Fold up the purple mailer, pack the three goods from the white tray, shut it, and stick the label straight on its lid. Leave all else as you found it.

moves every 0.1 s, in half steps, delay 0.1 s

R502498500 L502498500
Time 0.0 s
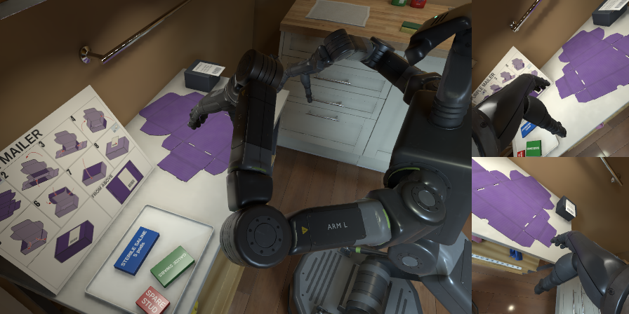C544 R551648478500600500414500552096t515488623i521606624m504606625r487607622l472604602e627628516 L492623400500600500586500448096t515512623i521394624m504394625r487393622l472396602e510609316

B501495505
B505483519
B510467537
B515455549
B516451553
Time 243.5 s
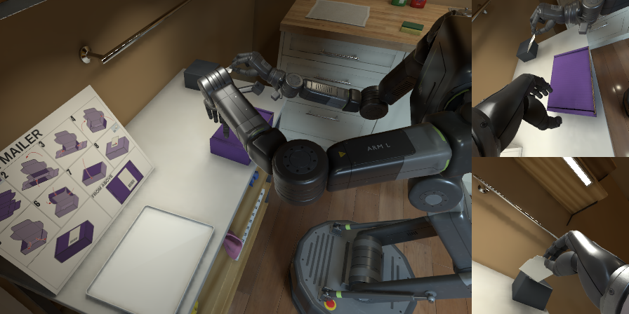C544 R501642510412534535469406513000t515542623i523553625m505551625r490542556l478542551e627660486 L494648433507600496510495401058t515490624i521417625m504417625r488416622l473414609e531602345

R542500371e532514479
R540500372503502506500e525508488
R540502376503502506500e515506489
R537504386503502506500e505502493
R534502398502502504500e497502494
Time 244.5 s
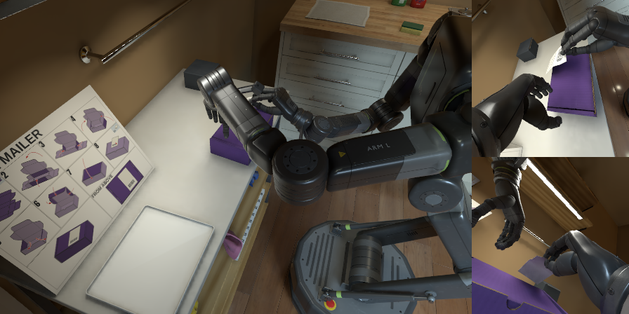C544 R518645457412525540477403511000t515541624i524553626m505551625r490543556l478542551e635666473 L494648433506600496510495401058t515490624i521417625m504417625r488416622l473414609e531602345

hold
R503500494
R502498502
hold
hold
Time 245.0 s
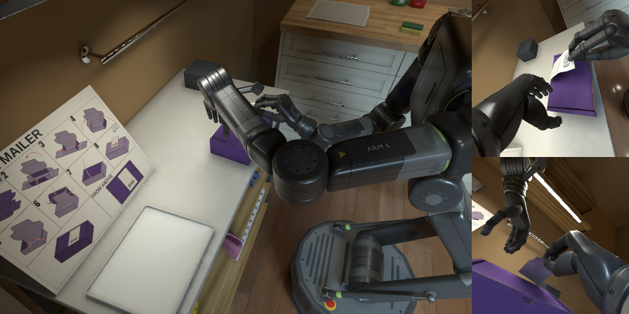C544 R519645453412525541478403510000t515541624i524553625m505551625r489543556l478542551e635666471 L494648433507600496510495401058t515490624i521417625m504417625r488416622l473414609e531602345

R504498500506494497500
R504498498512488495500
R504498498514486495500
R504498500510490495500
R504502500506494497500 L504498504
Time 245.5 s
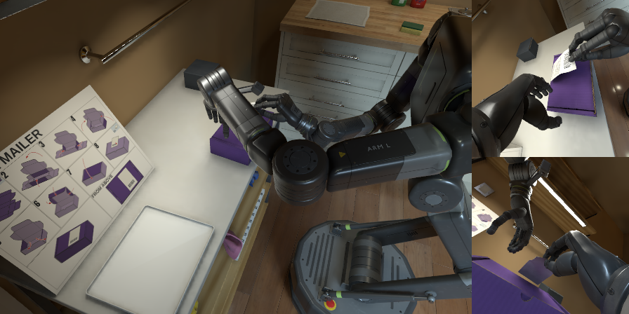C544 R519645453410525536474403501000t515541624i524553625m505551625r489543556l478542551e637666475 L494648433507600496510495401058t515490624i521417625m504417625r488416622l473414609e531602345

R504508500 L505498508
R504514498498498496500 L512500523500502500500
R508516497493500489500 L520500540
R512516497488500477500 L528502560500504500500
R514516497485500469500e517506484 L533502567500504500500
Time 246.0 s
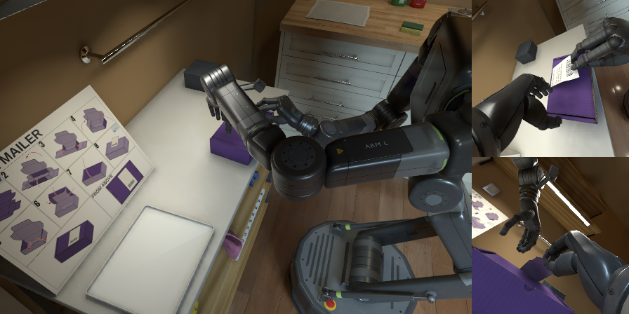C544 R520649452412533534466406504000t515541624i524553625m505551625r489543556l478542551e639666474 L497648440507600496509495400058t515490624i521417625m504417625r488416622l473414609e531603350

R510516497485500469500e500500502 L533504569500504500500
R504516500487500471500e486496517 L528506562500504500500
R500516502487500473500e480494520 L520508544
R498516502490500475500e481494514 L512512525
R500512500492500481500 L507518509
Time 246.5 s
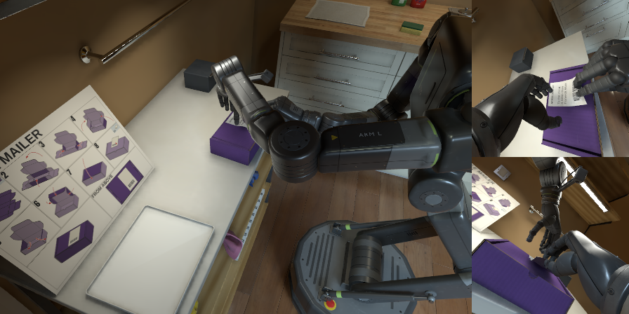C544 R521654452423556529445417514000t515541624i524553625m505551625r489543556l478542551e637666476 L503650452507600495506495400058t515490624i521417625m504417625r488416622l473414609e531604361

L504524502
Ri498494497 L502530500
L502528500
L502524500
R502498500 L502520500e500504500
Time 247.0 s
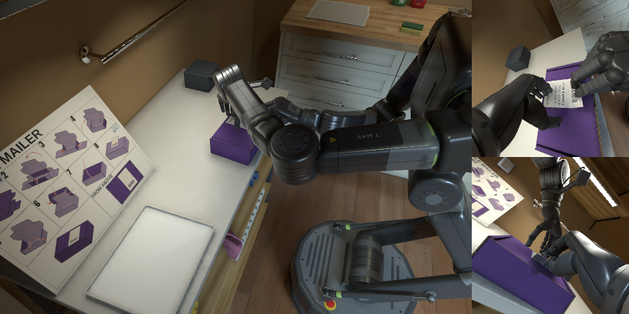C544 R521655452425560528442420515000t515541624i523553625m505551624r489543556l478542551e637666476 L503657453507600495506495400058t515490624i521417625m504417625r488416622l473414609e532607361

L502518500
Rt501509497i499493497 L502520496
Rt501510497 L502520496
Rt501512496i499492497m500494497 Lm499497502
Rt501513495i498491496m500493496 Lm499496502
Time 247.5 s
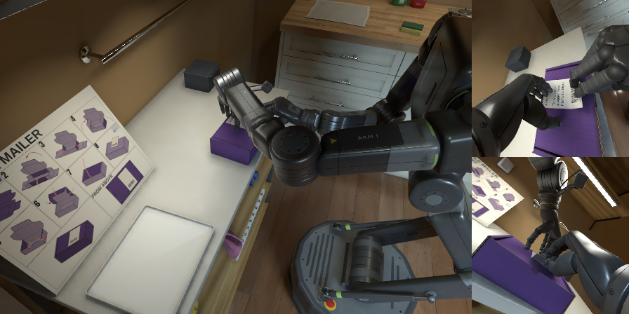C544 R521655452425560528442420515000t515541624i524553625m505551625r489543556l478542551e637666476 L503658454506600498506497400057t515490624i521417625m505419624r488416622l473414609e532607361

L501518494494500499500m499495503
Rt501513495
Rt500507498i499495498m500496498 Lm499494503
R500496500t500500501i501500500m499500500 Lm499493504
R500494500t500499500i500501500m500501500
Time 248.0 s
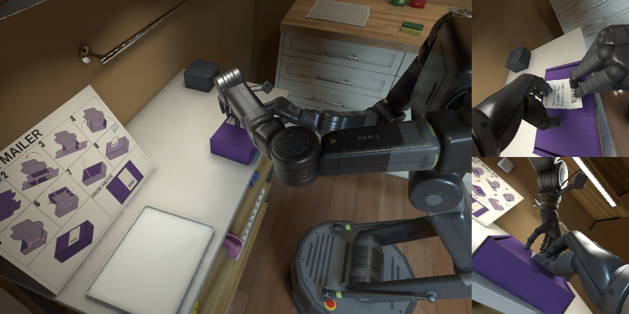C544 R521655452425560528442420515000t515540624i524553625m506551625r489543556l478542551e637666476 L503658454506600498506497400057t515490624i521417625m504419624r488416622l473414609e532607361

R500494500t500499499i500502500m500502500 Lm499492504
R500494500t500499499i500503500m500503500
Rt500498499i500504500m500504500 Lm499491503
R502494500t500495499i500507500m500508500r500498503l500499503 Lm499490503
R504494500t500494500r500499503
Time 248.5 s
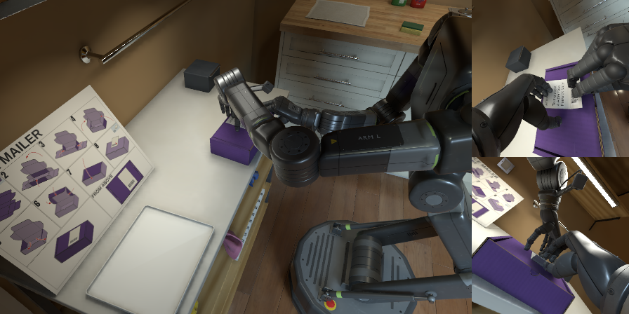C544 R521654451425560528442420515008t515534624i524558625m506557624r490543557l478541551e636666476 L503658453505600498506497400057t515490624i521417625m504419625r488416622l473414609e532607361

R508496497t500495500m501505501r500498506l501498506 Lm499489503
R514496495l501499503
R519496492t500500499r500500504 Lm499488503
R523496490t500502499r500500502l500500502
R518500494t500503500r500500502 Lm498487503
